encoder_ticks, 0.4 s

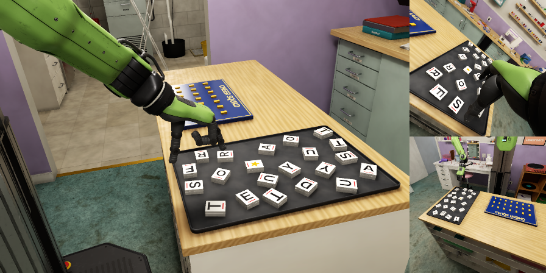R joints -50 90 123 -38 93, 371 -379 990, 6 -4 -100, 99 -8 6, 66, tips 15 -10 124, 15 98 126, 6 44 74, -10 40 67. Torso joints 850. Base. Camera 188 -940 1344, 29 83 -48, 93 -37 -7
1484,3076,3451,1617,3106,66,15,-10,124,15,98,126,6,44,74,-10,40,67,850,0,0,2048

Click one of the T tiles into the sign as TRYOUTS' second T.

1601,2957,3385,1527,3063,45,15,3,125,15,83,125,6,44,74,-10,40,67,850,0,0,2048
